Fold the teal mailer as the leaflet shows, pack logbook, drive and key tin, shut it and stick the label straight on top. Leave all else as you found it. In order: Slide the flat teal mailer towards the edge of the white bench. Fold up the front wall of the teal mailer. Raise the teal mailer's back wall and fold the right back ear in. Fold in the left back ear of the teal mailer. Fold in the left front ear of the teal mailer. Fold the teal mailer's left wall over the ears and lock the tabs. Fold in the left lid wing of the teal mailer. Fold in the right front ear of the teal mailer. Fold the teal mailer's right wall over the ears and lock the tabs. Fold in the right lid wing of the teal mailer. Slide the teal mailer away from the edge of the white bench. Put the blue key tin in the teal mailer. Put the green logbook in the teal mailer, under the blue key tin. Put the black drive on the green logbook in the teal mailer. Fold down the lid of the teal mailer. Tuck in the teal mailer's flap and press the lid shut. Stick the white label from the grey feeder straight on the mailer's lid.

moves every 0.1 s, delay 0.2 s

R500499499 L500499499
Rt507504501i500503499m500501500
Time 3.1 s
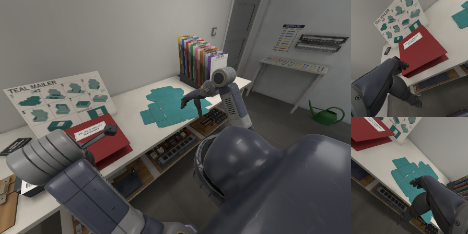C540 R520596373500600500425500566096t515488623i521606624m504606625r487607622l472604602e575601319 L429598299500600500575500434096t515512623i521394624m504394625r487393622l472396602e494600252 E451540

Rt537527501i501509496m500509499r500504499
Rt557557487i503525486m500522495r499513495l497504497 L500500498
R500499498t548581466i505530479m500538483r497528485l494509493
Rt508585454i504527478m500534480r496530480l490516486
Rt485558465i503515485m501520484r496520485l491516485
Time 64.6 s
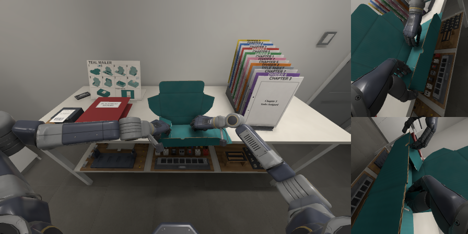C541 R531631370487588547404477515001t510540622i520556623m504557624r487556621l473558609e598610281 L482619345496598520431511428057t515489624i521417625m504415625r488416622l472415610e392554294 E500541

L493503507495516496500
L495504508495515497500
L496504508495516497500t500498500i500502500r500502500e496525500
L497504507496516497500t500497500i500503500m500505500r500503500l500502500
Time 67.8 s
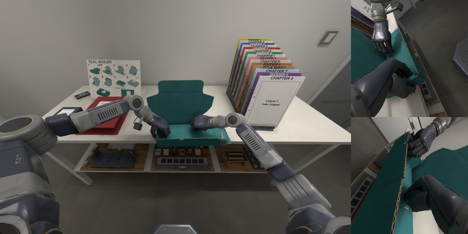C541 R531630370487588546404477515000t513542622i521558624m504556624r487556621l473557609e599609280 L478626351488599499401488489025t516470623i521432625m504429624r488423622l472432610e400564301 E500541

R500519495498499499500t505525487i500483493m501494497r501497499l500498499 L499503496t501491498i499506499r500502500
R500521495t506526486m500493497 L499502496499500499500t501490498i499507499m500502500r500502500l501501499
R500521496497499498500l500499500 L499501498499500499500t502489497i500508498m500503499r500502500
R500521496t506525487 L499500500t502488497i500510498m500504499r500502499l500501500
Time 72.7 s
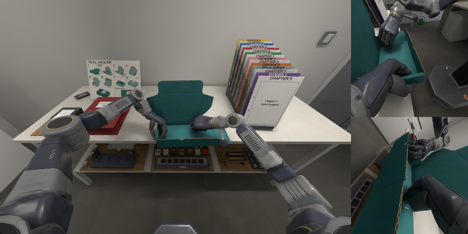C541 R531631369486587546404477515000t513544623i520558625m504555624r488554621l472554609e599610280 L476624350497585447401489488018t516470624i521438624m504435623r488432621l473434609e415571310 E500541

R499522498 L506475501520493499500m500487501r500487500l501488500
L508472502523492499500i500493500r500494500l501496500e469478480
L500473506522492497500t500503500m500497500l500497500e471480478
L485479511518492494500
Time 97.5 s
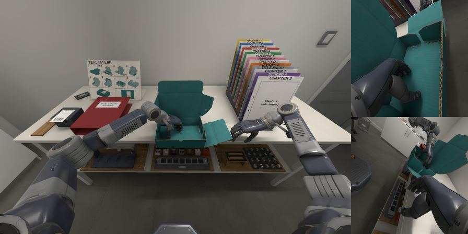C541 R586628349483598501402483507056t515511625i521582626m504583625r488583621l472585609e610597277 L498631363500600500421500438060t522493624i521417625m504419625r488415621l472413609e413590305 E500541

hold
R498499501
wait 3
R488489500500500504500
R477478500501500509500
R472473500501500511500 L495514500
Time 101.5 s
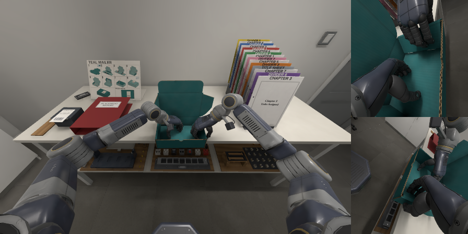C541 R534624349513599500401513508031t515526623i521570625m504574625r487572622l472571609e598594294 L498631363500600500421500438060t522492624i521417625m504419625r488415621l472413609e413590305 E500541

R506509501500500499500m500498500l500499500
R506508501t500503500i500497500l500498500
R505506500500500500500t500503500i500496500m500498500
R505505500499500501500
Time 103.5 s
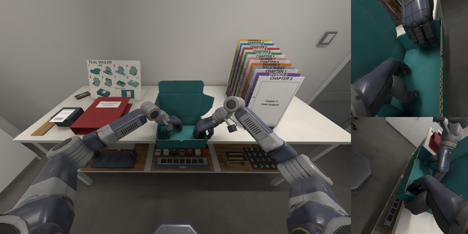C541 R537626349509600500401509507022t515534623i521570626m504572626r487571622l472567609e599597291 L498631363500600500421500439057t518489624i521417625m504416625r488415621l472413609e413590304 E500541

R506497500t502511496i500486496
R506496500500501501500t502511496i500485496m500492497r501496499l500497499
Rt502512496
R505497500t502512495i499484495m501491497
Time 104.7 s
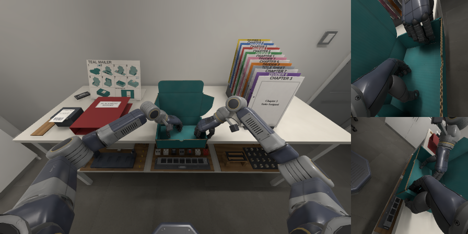C541 R538626349507600499401507507011t516539622i521564625m504566624r488568621l472566609e600597290 L497631363500600500421500439057t518489624i521417625m504416625r488415621l472413609e413590304 E500541

R501494500t503519492i499483494r500497500l501495499
Rt503519491i499484494m501493498r500499500l501495499
Rt503521490i499482493m501492497r500498500l501495499
Rr500498500
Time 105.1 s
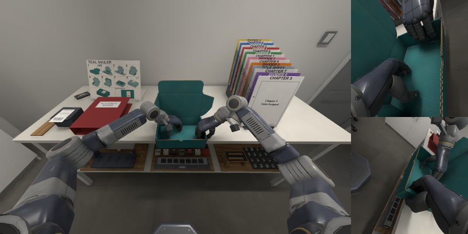C541 R538625348508600499401508507005t516542621i521560625m504563624r488565620l472564609e600597290 L497631363500600500421500439057t518489624i521417625m504416625r488415621l472413609e412590304 E500541

hold
Rt503521490i498483494r500498500
R500495501493501501500t502518492i498484495m500493498
R500494503484502501500t502516493i498485495m500494498
R500494504479503501500
R500495504478504501500t503517494i500486495m500494499
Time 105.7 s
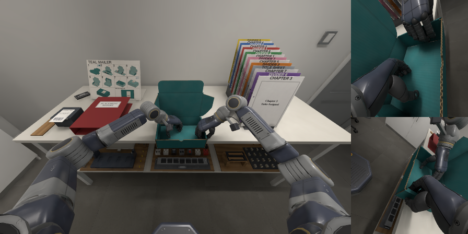C541 R538625348507599492401508507005t516541622i521560625m504562624r488564621l472563609e597595294 L497631363500600500421500439057t518489624i521417625m504416625r488415621l472413609e412590304 E500541

R500496504478504501500t503517494m500495499
R500496505478503501500i500488496l499497500e479484520
R500497505477503501500t504519492i499488496m500495498
R500499505478504500500l498497500
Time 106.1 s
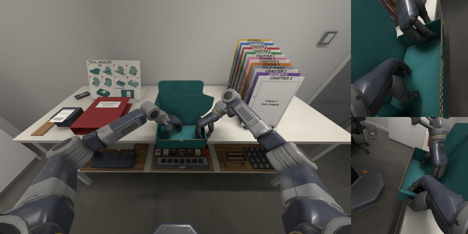C541 R538624349505592460401509508005t515539623i521558625m504561625r488563621l473563609e589589302 L497631363500600500421500439057t518489624i521417625m504416625r488415621l472413609e413590304 E500541

R500502504485503500500l498496499
R500507502l499495499
R501513501
R501517501i499491497m500497500r500499500
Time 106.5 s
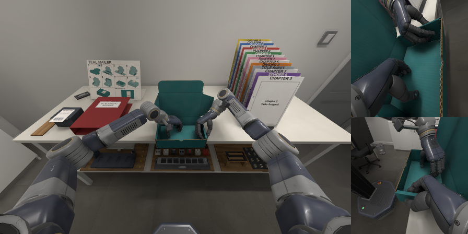C541 R537624350503580440401510508005t514538624i521557625m504560624r488563621l472562609e581586308 L497631363500600500421500439057t518488624i521416625m504415625r488415621l472413609e413590305 E500541

R502517501t502521491i499489495m500495498l500498500
R502516501
hold
R502515501494503499500
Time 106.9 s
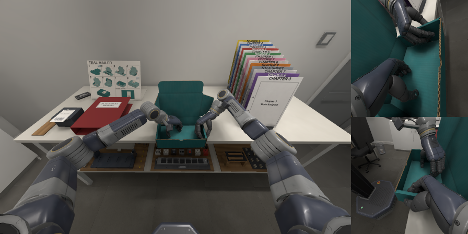C541 R537625351503581442401509508005t517537624i521556625m504559624r488562621l474562609e580587309 L497631364500600501421501439057t517487624i521416625m504415625r488415621l472413609e413591306 E500541

hold
hold
R503511500496503499500t501518493i500491497m501496499r500499500l499499500
R504508499498502499500t500508498i500496499m500498500
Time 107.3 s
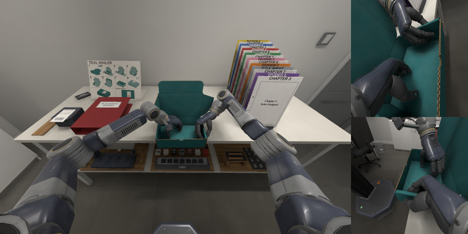C541 R537625351503582442401509508005t517537624i521556625m504559624r488562621l474562609e580587309 L497631364500600501421501439057t517487624i521416625m504414625r488415621l472413609e413591306 E500541

R505504499500502499500t500499500i499500500m499500500r500501500l500501500
R506501498501502499500t500498500i499501499m499501499r500502500l500502500
R507497498503501499500t500496500i500502499m500502499r500503500l500503500
R506493498505502499500t500495500i500502499m500503499r500504500l500503500
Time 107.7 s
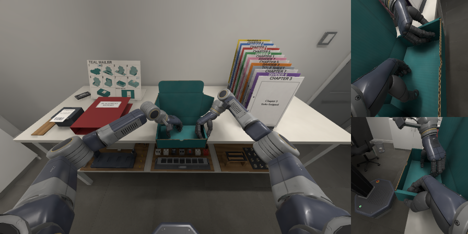C541 R538625350504583445401510508008t516537624i521558625m503561625r488563621l474564609e584588306 L498630363500600500421500439057t518488624i521417625m504415625r488415621l472413609e413590305 E500541

R503485499510504500500t500489501i500509500m501508500r500509500l501504500e520499489
R499478500516505501500t499482500i500518499m501518499r500517500l500514499e525499485
R494473501521507502500t499479500i500525499m501520499r500522499l498518499e526502482
R493471502523508503500i500515500m500512500r500512500l499516499e524505480
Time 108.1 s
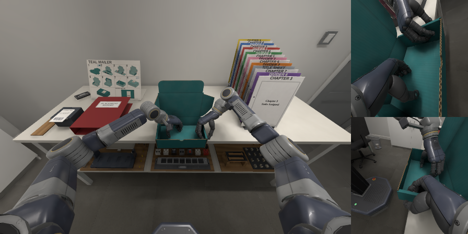C541 R539621349503590456401510512025t516528624i521567625m504570625r487572622l474571610e591588301 L497631363500600500421500439057t518489624i521417625m504416625r488415621l472413609e413590304 E500541

R503474506520508505500i500504501m500503501r500501500l499506500e521506480
R517480512517508508500e518508480
R531486518513507510500e515508481
R539490521510506511500l500499500e512507484
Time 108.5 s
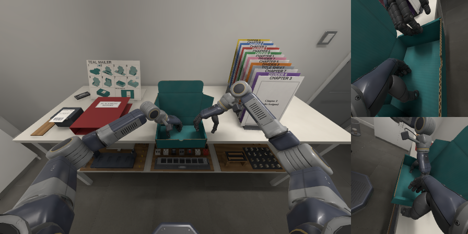C541 R539609352494599486403498525060t515510624i521585625m504585625r487587621l472588609e601590293 L497630363500600500421500439057t518489624i521417625m504416625r488415621l472413609e413590305 E500541

R542492523509506512500e509507486
R541492524509506512500
R534494527509507510500
R525497531508508509500
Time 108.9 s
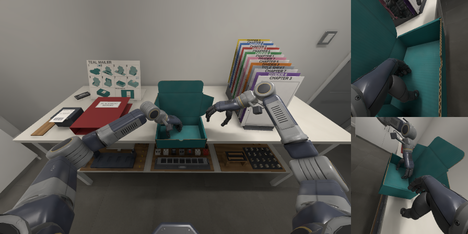C541 R556604362476597504408477533060t515510624i521584626m504584625r487585622l472587609e605593287 L497631363500600500421500439057t518489624i521418625m504416625r488415621l472413609e412590304 E500541

R510501538505510508500
R498504541503512506500
R494504527502508502500
R496502509501503500500
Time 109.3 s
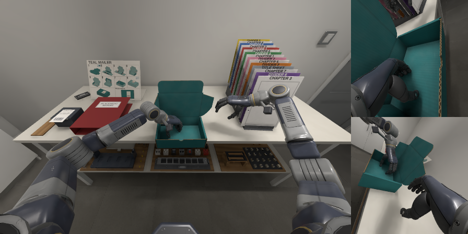C541 R564603378465592517418461542060t515509624i521584626m504584625r487585622l472587609e601593291 L497631363500600500421500439057t518489624i521418625m504416625r488415621l472413609e412590305 E500541

R498500501
hold
hold
hold
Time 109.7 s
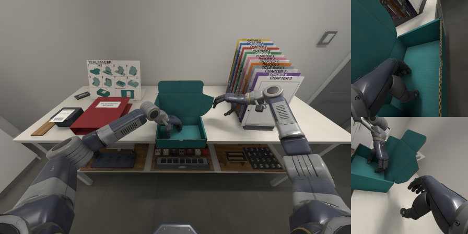C541 R563604382464591520421459545060t515509624i521584626m504584625r487585622l472587609e600593292 L497631363500600500421500439057t518489624i521418625m504416625r488415621l472413609e412590304 E500541

R498501501
hold
R498501500
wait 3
R483503494500497500500e501503498
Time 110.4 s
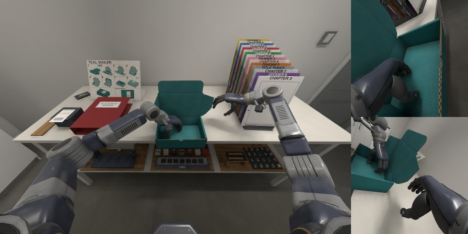C541 R563604382465591520421459545060t515509624i521584626m504584625r487585622l472587609e600594292 L497631363500600500421500439057t518489624i521418625m504416625r488415621l472413609e412590304 E500541

R470505487500494500500
R476503477500488500500
R485501470500483500500
R482500473
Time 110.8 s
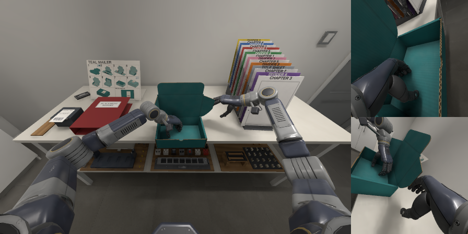C541 R555605376463591517417459537060t515510624i520584626m504584625r487585622l472587609e600596290 L497630363500600500421500439057t518489624i521418625m504416625r488415621l472413609e412590304 E500541

R473500478500499500500i502501500
R472500485499512499500e504518480
R475500491499523499500e506519476 L495516499
R478501494500528500500i502504499e504520476
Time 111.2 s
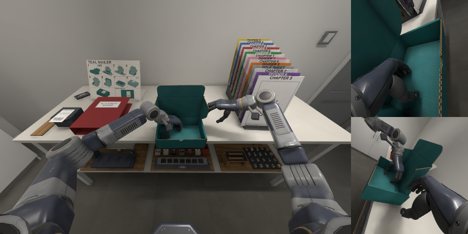C541 R546605366463592516416460536059t515510624i520582626m504584625r487585622l472587609e601602285 L497631363500600500421500439057t518489624i521418625m504416625r488415621l472413609e412590304 E500541

R478501496500529500500
R475501496500529500500
R473500495501527500500m501502500
R481499497501517501500
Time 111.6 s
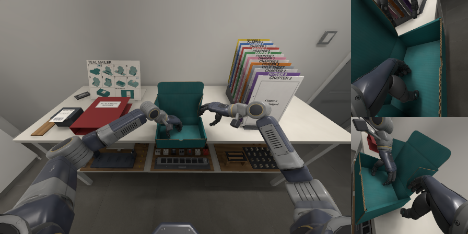C541 R537606365473592529439461568060t515510624i522585625m504583625r487585622l472587609e601609277 L497630363500600500421500439057t518489624i521418625m504416625r488415621l472413609e412590305 E500541

R492499500i500501501
Ri499500501m501503500
hold
R501499498i499499500m500503500
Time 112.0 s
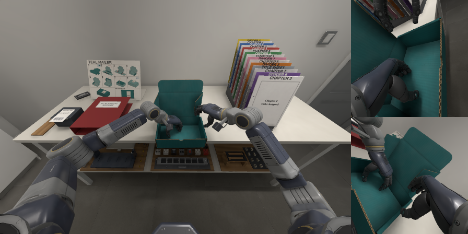C541 R533605364477591534450459577060t515510624i522586625m504583625r487585622l472587609e600611277 L497630363500600500421500439057t518489624i521418625m504416625r488415621l472413609e412590305 E500541

R510496483i500499500
R522492470500500499500i500499500m500503500 L495514499
R533488475497497497500m499500500 L495503499
R540485486494493495500m500499500e523478491 L495489499t498498500i500502500m500505500r500509500l500509500e496492501
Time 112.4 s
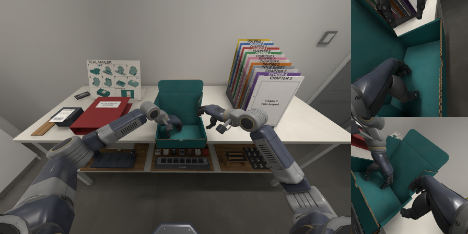C541 R538603357478591534450459576061t515510624i521585626m504586625r487585622l472587609e602613270 L497630363500600500421500439057t518489624i521418625m504416625r488415621l472413609e413590305 E500541

R544483496492491493500 L497472500t499487499i500508500m500509500e496482504
R546480499491490493500 L499459498t501474496i500514499m500510499
R546479499491490493500 L500456497t502465491i499519497m500512498r500505500l500504500
R542481499492490493500 L500460498t499502501i500503500m500504500r500505500l500505500
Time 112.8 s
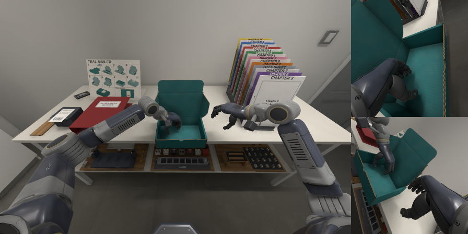C541 R558597352483596521438473573060t515510624i521585626m504585625r487585622l472587609e612601268 L496620362500600500421500439037t516476623i521425625m504424625r488424621l473422609e411584305 E500541

R525489500495494495500 L500476499t499509504i500501502m500503501r500505500
R508496500 L499492499m500502502r500505500l500504500
Lt500499500i500501500m500500501l500504500
R499500499500500500500 Lt501483496i500508498m500505499
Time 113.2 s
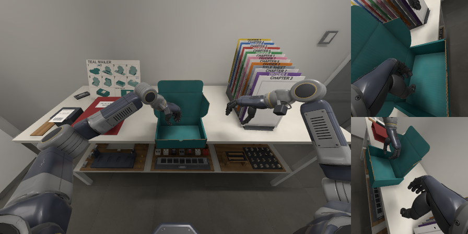C541 R569592352488598512429483569060t515510624i521585626m504585625r487585622l472587609e614592272 L496610362500600500421500439027t515473624i521432626m504430625r488430621l473427609e412579307 E500541

Lt500501500i501500500m500502500
Li500498501
hold
L499500499i500499500
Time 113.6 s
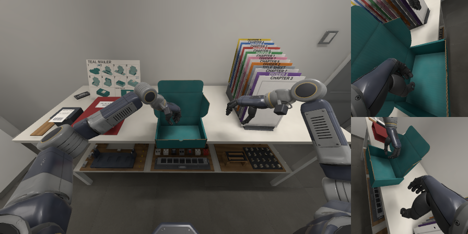C541 R569592352487598512429483569060t515510624i521585626m504585625r487585622l472587609e615592272 L496609362500600500421500439022t515470624i521434625m504433625r488432621l473430609e412579307 E500541

R500499498 L498500498
hold
hold
hold
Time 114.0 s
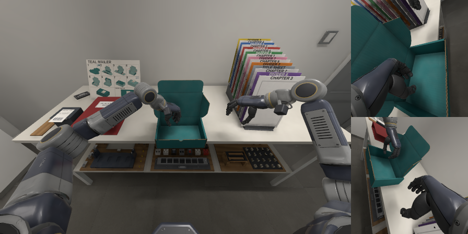C541 R570592352487598512429483569060t515510624i521585626m504585625r487585622l472587609e615592271 L496610362500600500421500439026t515473624i521433625m504433626r488432621l473430609e411579306 E500541

L500499490501489499500
L501499480501479499500e491495496
L502499476502476499500
L502499477502476499500
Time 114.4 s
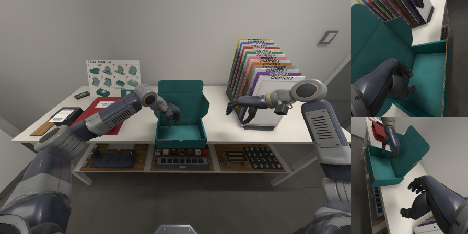C541 R570592352487598512429483569060t515510624i521585626m504585625r487585622l472587609e615592271 L496610358501600501431501427026t515473624i521433625m504433626r488432621l473430609e409578305 E500541

L503500477501476499500
L503501478501476499500
L502500478501475499500e515494509
L502499477501475499500e520492511
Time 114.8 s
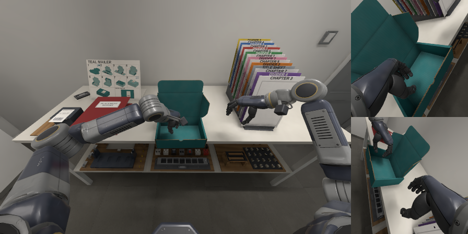C541 R570592352487598512429483569060t515510624i521585626m504585625r487585622l472587609e615592271 L497610348501600504462504408026t515473624i521433625m504433626r488432621l473430609e411577307 E500541

L503499477502476499500
L503500479502478500500
L501500487501486500500
hold
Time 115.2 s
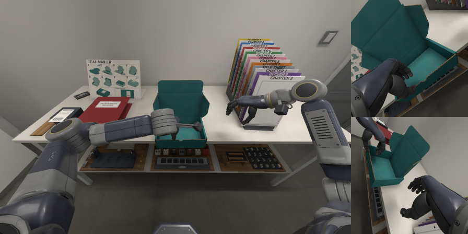C541 R570592352487598512429483569060t515510624i521585626m504585625r487585622l472587609e615592272 L499609339500600508497508400026t515473624i521433625m504433626r488432621l473430609e420575311 E500541

hold
hold
L499514500499500500500t500496500i500505500m500506500r500505500l500505500
L499528500e497514496
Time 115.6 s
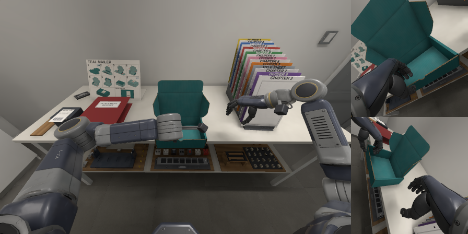C541 R570592352487598512429483569060t515510624i521585626m504585625r487585622l472587609e615592272 L499609338500600508501508400026t515473624i521433625m504433626r488432621l473430609e422575312 E500541

L499529500t500496500i500505500m500506500r500505500l500505500e497513496
L499521500t500496500i500505500m500506500r500505500l500505500e498510497
L499511499i500505500m500506500r500505500l500505500e499504499
Lt500497500i500505500m500506499r500505500l500506500e499500500
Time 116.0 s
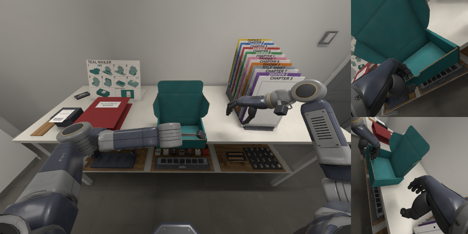C541 R570592352487598512429483569060t515510624i521585626m504585625r487585622l472587609e615592271 L499621339499600507501507400014t515469624i521439626m504440626r488438622l473437609e421581310 E500541

Lt500496500i500506500m500506499r500505500l500506500
Li500506500m500501500r500505500l500506500
Lt500496500i500506500m500499500r500505500l500505500
Lt499496500r500504500
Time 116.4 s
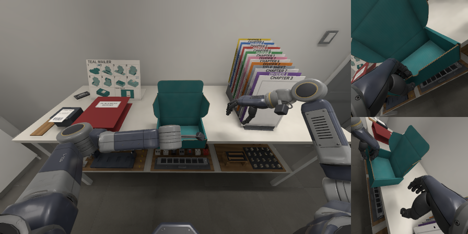C541 R570592352487598512429483569060t515510624i521585626m504585625r487585622l472587609e615592272 L499621339500600507501507400003t516464624i521446626m504447625r488445622l472444610e421580310 E500541

Lt499496500i500502499
Lt500494498i499506498m500503499r500502499l500504500
L499500500t502486494i499509496m500505498r500503499
L494500505t503479491i499511495m500506497
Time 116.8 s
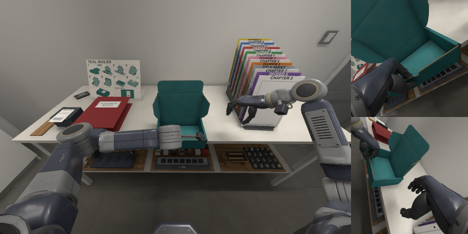C541 R570592352487598512429483569060t515510624i521585626m504585625r487585622l472587609e615592272 L499621339500600507501507400001t515463625i521449626m504446625r488448622l472448610e421580310 E500541

L488500512l501502499
L482499519i498512495m500503499r501502499l501502499
L479499523t502481493
L477499526501501500500r500502499
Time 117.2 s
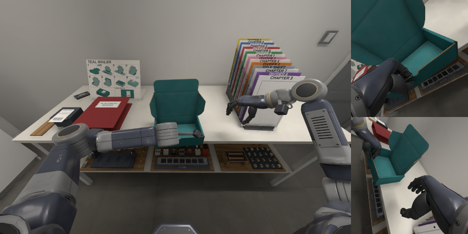C541 R570592352487598512429483569060t515510624i521585626m504585625r487585622l472587609e615592272 L494621344499600507501507400000t516461624i521449626m504449624r488449621l473450609e416580309 E500541

L477499526i500514495r500501499e480498490
L477499525500501499500e483496491
L477500525e486497492
L477499526t501481492i498512495l499500500
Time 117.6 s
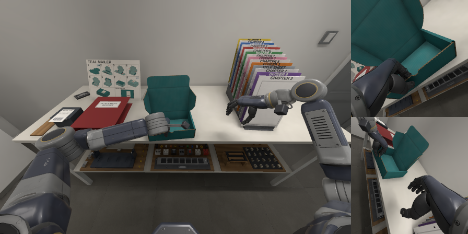C541 R570592352487598512429483569060t515510624i521585626m504585625r487585622l472587609e615592271 L485621355500600507500507400000t516462624i522449626m504449624r488450621l473451609e408580304 E500541

L477499525
L481500520501501500500
L487500514t501484494i498507497r500500501l500501500
L492499507t500494499i500502500m500501500r500500501
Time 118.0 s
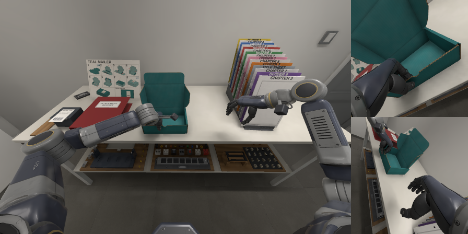C541 R570592352487598512429483569060t515510624i521585626m504585625r487585622l472587609e615592271 L476621366500600507499507400000t515463624i522451625m504449624r488450621l472450609e404580301 E500541

Lt501500500i501498501m500499500r500499500l500499500
Lt501501500i501497501m500497500r500498499l499498500
L500500499t500502499i500496501m500496500r500496499l500497500
Lt500503499i500494501m500495500r500495500l500495500
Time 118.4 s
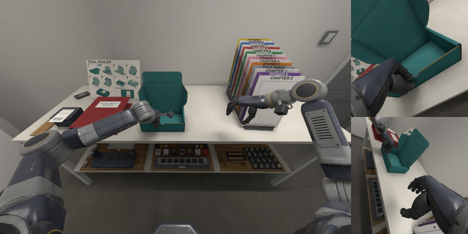C541 R570592352487598512429483569060t515510624i521585626m504585625r487585622l472587609e615592271 L474621368500600507498507400002t516465625i522449626m504448624r488448621l472449610e403580301 E500541

Lt500512500i500482500m500488501r500492500l500481500
Lt500512500i500482500m500487501r500487501l500485500
Lt499506500i499486499m500489501r500488501l501488499
Li499495499r500492500l501495499
